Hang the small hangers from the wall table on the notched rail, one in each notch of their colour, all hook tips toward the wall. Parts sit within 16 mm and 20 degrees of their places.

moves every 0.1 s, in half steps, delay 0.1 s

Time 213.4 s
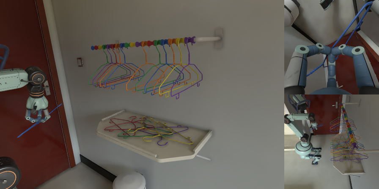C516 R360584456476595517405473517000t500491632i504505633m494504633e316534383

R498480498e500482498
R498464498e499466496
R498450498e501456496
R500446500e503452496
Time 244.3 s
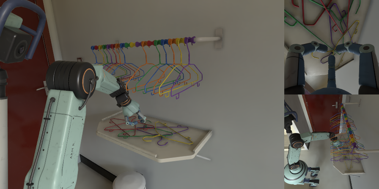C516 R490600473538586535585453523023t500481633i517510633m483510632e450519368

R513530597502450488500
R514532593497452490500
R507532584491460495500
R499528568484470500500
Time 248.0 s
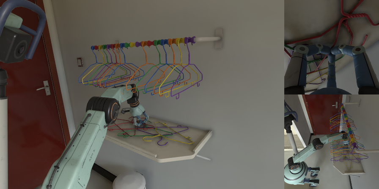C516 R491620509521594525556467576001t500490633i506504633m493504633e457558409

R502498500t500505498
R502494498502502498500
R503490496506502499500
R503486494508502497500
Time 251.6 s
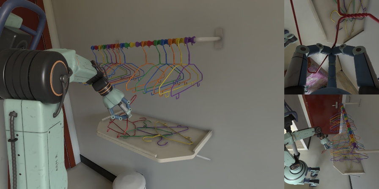C516 R478575430547586518588452498001t500491633i506505633m493505633e447511334

R475492442498532530500
R476490438499536536500
R476482438501536538500
R477476443503536539500t500504498i496496496
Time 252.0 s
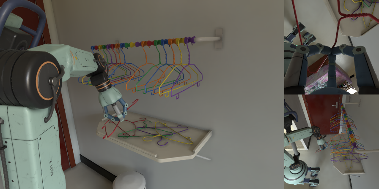C516 R472573417529595508594474477001t500491633i506505633m493505633e445511327

R477472448505536539500
R476468454509534538500t500503498i496496497m503497497
R477466463512530532500
R480466469510526528500
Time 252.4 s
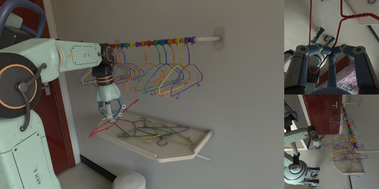C516 R466566407503599510588502453001t500491633i506505633m493505633e439511319

R481468475509522525500i497496496
R482472481509518521500
R484476486508516515500m503497498
R487482488506514513500i497496497
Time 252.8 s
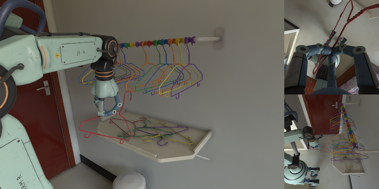C516 R461559402488598519577521440001t500491633i506505633m493505633e431512314

R493488491505510511500
R497494496
hold
hold
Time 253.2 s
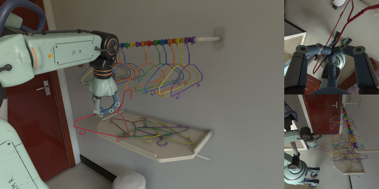C516 R459557400484596522572527436001t500491633i506505633m493505633e428512312

hold
R502500502503500494500t500504498i495495496m504496497
R503500504505500491500
R503498504506500487500
R505500509509500481500
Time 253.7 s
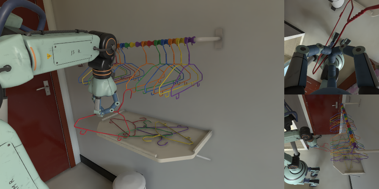C516 R460557401487596524573525437001t500491633i506505634m493505633e428512311

R507502511509500475500
R507500511512502473500
R510500513514502470500
R512500516514500468500
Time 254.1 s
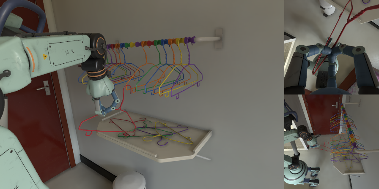C516 R462557403504595530576517438001t500491633i506505634m493505633e434514303

R513498520514500468500
R517496524516502468500
R524492533516500470500
R533488543512500473500
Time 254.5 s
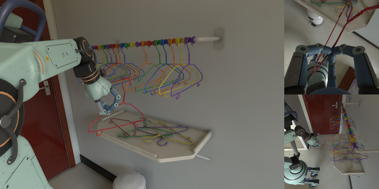C516 R466557408526587541579505438001t500491633i506505634m493505633e446517297

R545478554506500483500
R552466561
R553450559
R547436553
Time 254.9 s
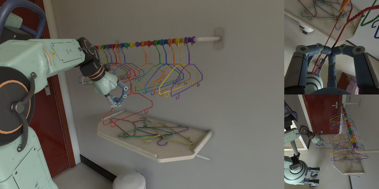C516 R475551420537581545579498439001t500491633i506505634m493505633e444514306

R539426542
R532420535
R526418532
R526418530
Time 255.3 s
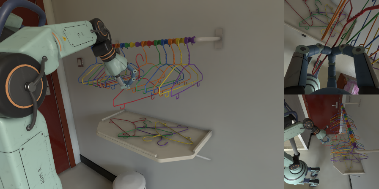C516 R484536429537581545579498439001t500491633i506505634m493505633e442511321

R526426530
R526436530
R530458534
R533478539
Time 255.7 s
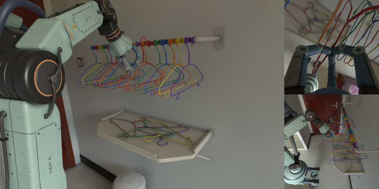C516 R490519436537581545579498439001t500491633i506505634m493505633e444511335

R531502536
R528520530
R519528521
R512528514
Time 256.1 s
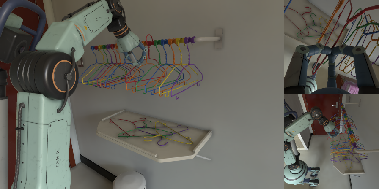C516 R496518444537581545579498439001t500491633i506505634m493505633e446512346

R507526509
R503520504
R502514500
R500510500
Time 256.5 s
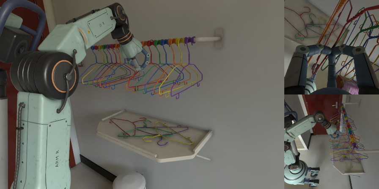C516 R498524446537581546579498439001t500491633i506505634m493505633e446512345

R500506500
hold
hold
Rt500503498i497496496m503497497
R502502500t500498499i502500497m498500498
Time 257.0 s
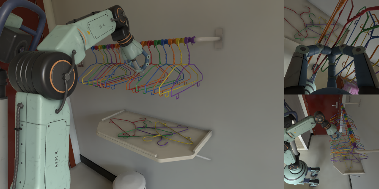C516 R498525446538581546579498439001t500491633i506505634m493505633e446512344

R502502498t500493500i508503498m493503499
R502502498t500491501i510504499m491505500
Rt500492501i509504501
R502500500t500496500
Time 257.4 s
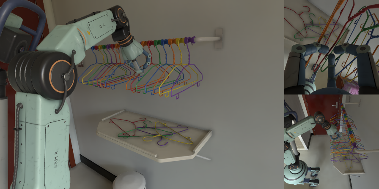C516 R499526446538581546579498439016t500483633i513508632m487508632e446512344

R502500500
R502500498m499500500
R495486491
R486470484t500501500
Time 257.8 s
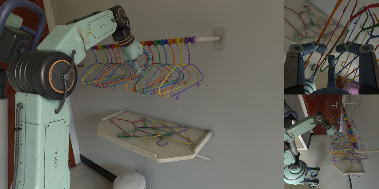C516 R499525445538581546579498439022t500481633i516509633m484509632e446512344

R479460479495488493500
R476458481490476485500
R477470489483462476500
R482488500478452469500
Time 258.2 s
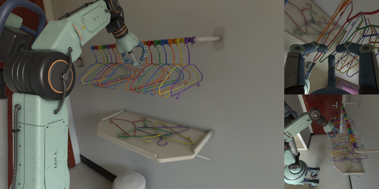C516 R494517441538580546586488450022t500482633i517509633m484509632e446511343

R485496506476446467500
R487498506474444466500
R489500507476444467500
R491502509476446469500
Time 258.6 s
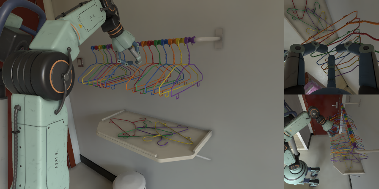C516 R491516442540579547591459492022t500482633i517509633m484509632e446511342

R491502509476446469500
R491502509476444469500
R491502507478450471500
R493500507481458475500
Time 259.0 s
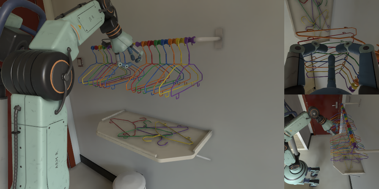C516 R489516444539578549573441535022t500482633i517509633m484509632e446511341

R497502506486468482500
R497502504490476487500
R498500502495488493500
hold
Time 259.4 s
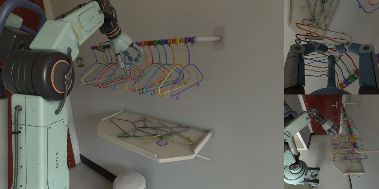C516 R488517445538578550555437556022t500482633i517509633m484509632e446511341

hold
hold
hold
hold
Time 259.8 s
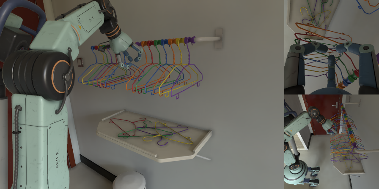C516 R488517445538578550554438556022t500482633i517509633m484509632e446511341

B500502500
B500506500
B500510500
B500514500
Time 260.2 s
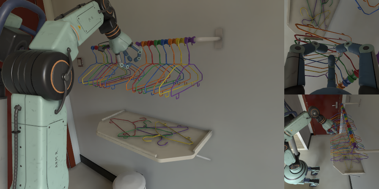C516 R487517446538578550555438556022t500482633i517509633m484509632e445511342

R500500500 B501518500
B501522500
B500525500
B500528500
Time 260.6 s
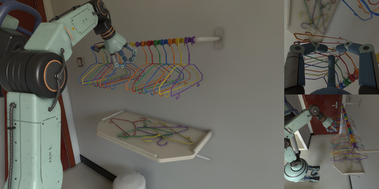C516 R481517452538578550555438556022t500482633i517509633m484509632e439511347

B501531500
B501533500
B501535500
B501536501
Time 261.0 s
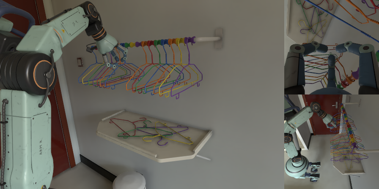C516 R470517460538578550555438556022t500482633i517509633m484509632e429511355

B500537501
B500537500
B501537500
B501537500
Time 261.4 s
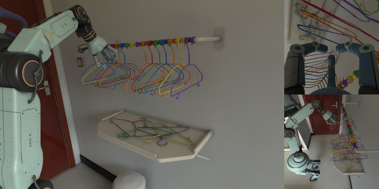C516 R457516470538578550554437556022t500482633i517509633m484509632e416511365

B501537500
B501536500
B501534500
B500532500
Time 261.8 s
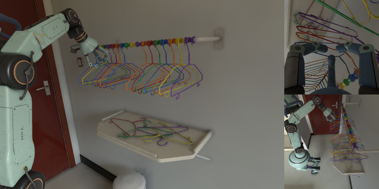C516 R444517481538578550554437556022t500482633i517509633m484509632e403511375

B500530500
B501527500
B501524500
B500521500
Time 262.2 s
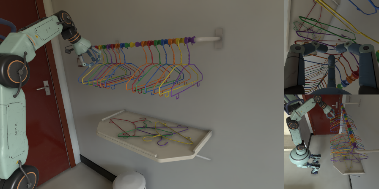C516 R434516489538578550554437556022t500482633i517509633m484509632e393511384

B500517500
B500513500
B500509500
B500505500
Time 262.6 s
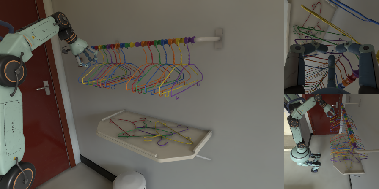C516 R429517493538578550554438556022t500482633i517509633m484509632e387511389

hold
hold
hold
hold
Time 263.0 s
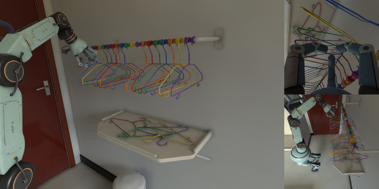C516 R428517493538578550555438556022t500482633i517509633m484509632e386511389

hold
R500502502497492496500
R500502502493484491500
R499504504490474485500
R499506504487464480500
